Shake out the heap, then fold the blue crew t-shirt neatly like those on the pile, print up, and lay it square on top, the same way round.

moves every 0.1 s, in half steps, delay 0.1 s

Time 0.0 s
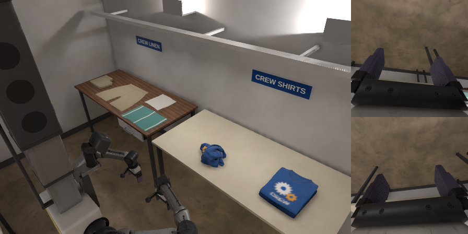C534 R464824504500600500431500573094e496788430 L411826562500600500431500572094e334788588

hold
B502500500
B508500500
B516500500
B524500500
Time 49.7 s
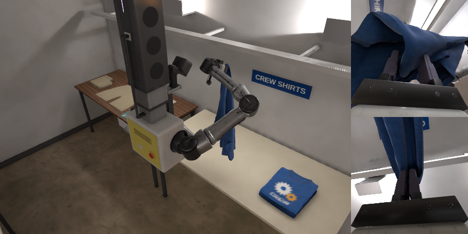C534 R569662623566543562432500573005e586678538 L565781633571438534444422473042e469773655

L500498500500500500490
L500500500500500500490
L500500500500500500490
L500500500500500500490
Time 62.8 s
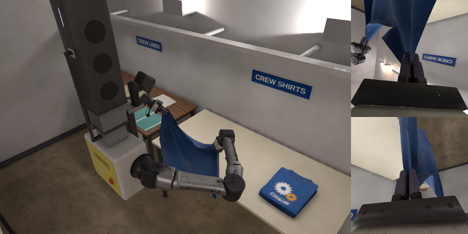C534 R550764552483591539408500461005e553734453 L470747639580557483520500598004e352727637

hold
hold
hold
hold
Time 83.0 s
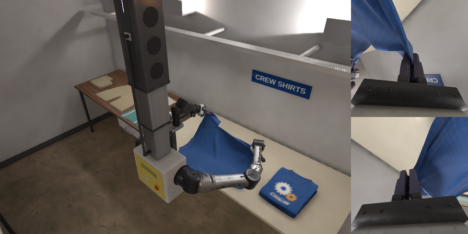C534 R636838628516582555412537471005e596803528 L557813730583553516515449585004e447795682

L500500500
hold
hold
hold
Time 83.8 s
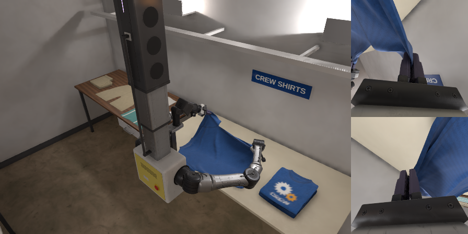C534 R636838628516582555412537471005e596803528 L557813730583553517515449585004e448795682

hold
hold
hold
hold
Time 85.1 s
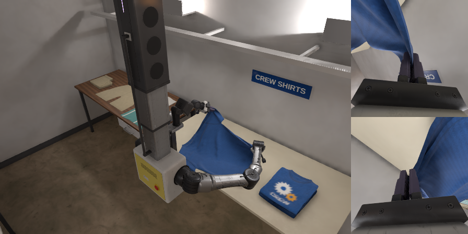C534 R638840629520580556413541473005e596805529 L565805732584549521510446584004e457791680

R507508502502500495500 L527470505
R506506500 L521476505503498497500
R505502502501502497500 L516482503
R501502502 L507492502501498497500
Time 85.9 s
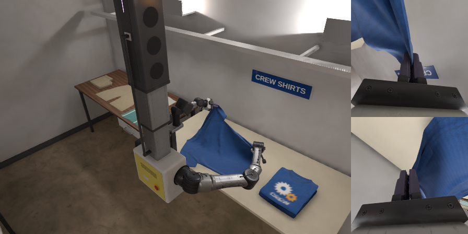C534 R640842630523579557414544474005e596806529 L572797733586545526505444582004e464788677

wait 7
L500498500
R500498500e502500499 Le500494500
Re502506499 Le501500502
Re504512499 Le502508499
Re504516501 L500498500e504514501
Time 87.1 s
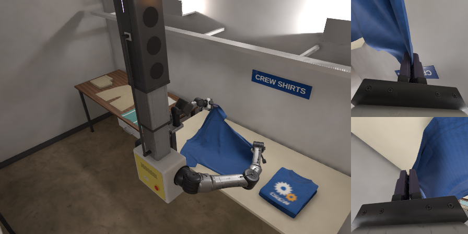C534 R640842630523579557414544474005e596806529 L572797733586545526505443582004e464788677

Re504516501 L500496500e504514499
R503496501e504516501 Le506512498
Re504520501 Le506516498
Re504522501 Le507518496
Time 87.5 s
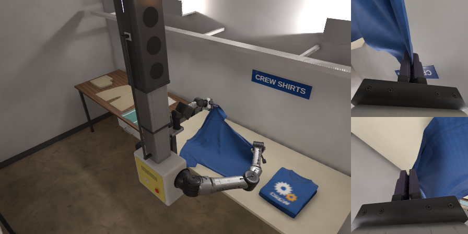C534 R640842630523579557414544474005e596810529 L572797733586545526505443582004e465791677

Re504522501 Le509518495
R500500500e503522501 Le509518495
Re503520501 L500500500e509516495
Le508510497
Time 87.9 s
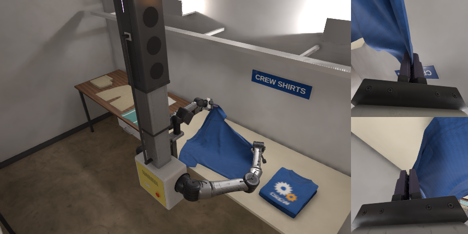C534 R640842630523579557414544474005e597814529 L572797733586545526505444582004e466795676

R500502500
L501498502
hold
hold
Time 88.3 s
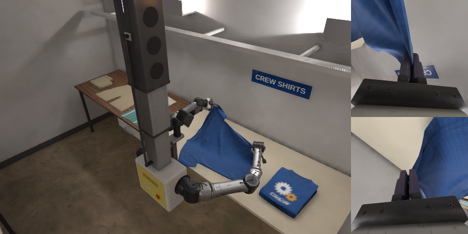C534 R640842630523579557414544474005e598816529 L572797733586545526505443582004e467796676

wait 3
L500500500
hold
hold
R509504508501500497500 L499510504505502502500
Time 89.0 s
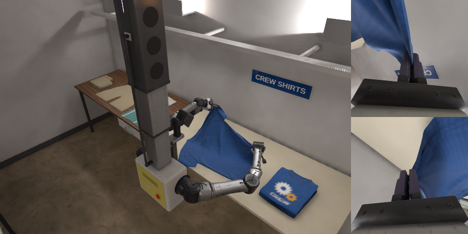C534 R640842630523579557414544474005e598816529 L572797733586545526505443582004e467796676

R518508515502500495500 L501522508508504504500
R525512523504502492500 L500534513512504504500
R529514524505502490500 L501538515515506506500
R530518526507502489500 L499544515517508507500
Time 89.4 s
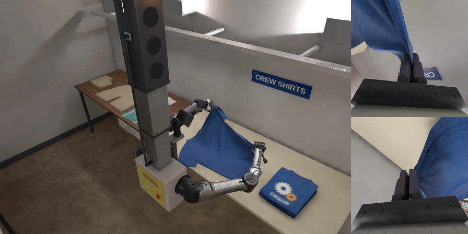C534 R644844634526577559415547476005e597817532 L572802735585545527508438578004e468798675

R532520525507504489500 L498546513517508507500
R530520526507504489500 L496550512517508507500
R527520524505502490500 L494548513517508507500
R525522523503502490500 L493548511518510509500
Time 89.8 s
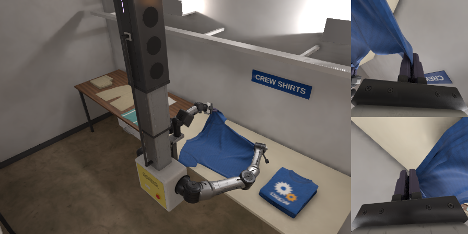C534 R650848639532572562419554479005e594819539 L571812738585546527516430569004e469803675

R524522521501504491500 L494548506517510511500
R524524519501504491500 L493550504515512512500
R523524517501504491500 L492550507515512514500
R519524517502502493500 L491546505513512513500
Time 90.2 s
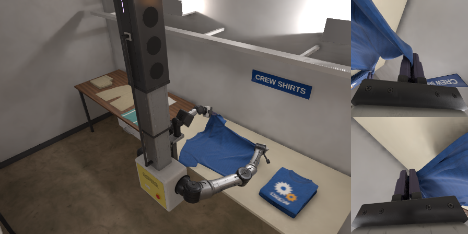C534 R655853643538569562422559481005e590820547 L569823739583550526527424559004e469808675

R515522514500502494500 L492542503512510511500
R512518511500502494500 L492534503511508509500
R509512508 L494524502508506506500
R505508502499502498500 L496514501
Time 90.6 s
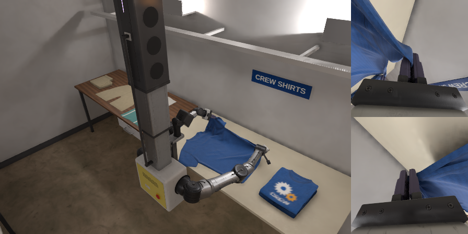C534 R658858646541567562424563482005e586821555 L568831740581554524537422550004e470811674

R503502501
hold
L501500502501500502500
hold
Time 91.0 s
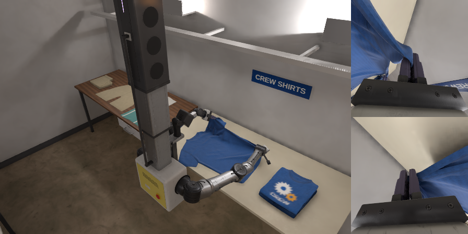C534 R658858646542567561424563483005e584821557 L568832740581554524538422549004e470812674

hold
hold
hold
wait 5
R502508499499500498500 L494508496505506502500
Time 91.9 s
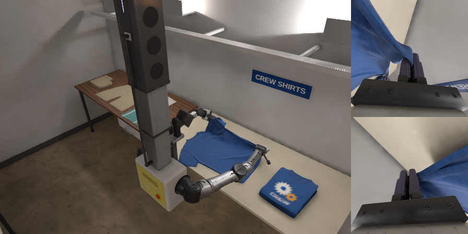C534 R658858646542567561424563483005e584821557 L568832740580554524538422549004e470811674

R502516499 L490516491510514505500
R500524500497500497500 L484526484515520506500
R498526501496498495500 L483530481515524507500
R499524498494498496500 L478536478518526511500
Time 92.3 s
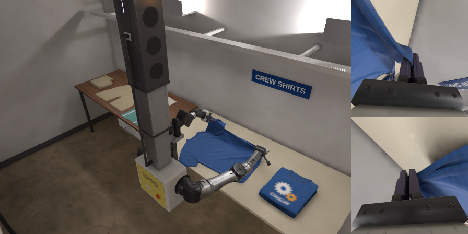C534 R658862646543568560425564481005e583822558 L566836738581555520546420538004e467814676

R499520496495500498500 L477532476518526511500
R496516495493498498500 L474534473513524508500e459518516
R494516494493496498500 L473532471507522508500e460514514
R493512492492496496500 L473534469504520507500e462516511
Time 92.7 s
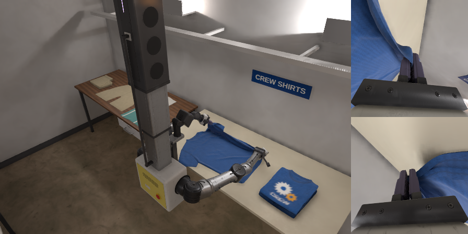C534 R658866645543569558427564477005e583823559 L561843732580559512556420520004e459819678

R492510488490496497500 L472532467504520507500
R489510487491496499500 L471530465504520507500
R487510486493496498500 L471530465504522507500
R485508486493496498500 L471530464504522507500
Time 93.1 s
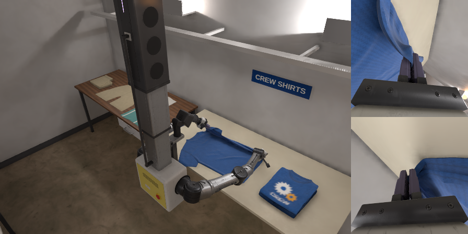C534 R656868643543572555428564472005e585825555 L555849726578563504562422510004e451822680

R487508486491496499500 L471532465504520507500
R487510487491496499500 L472532467504516507500
R487510487493496498500 L471530470502514506500
R485510488493496498500 L472530467501512504500
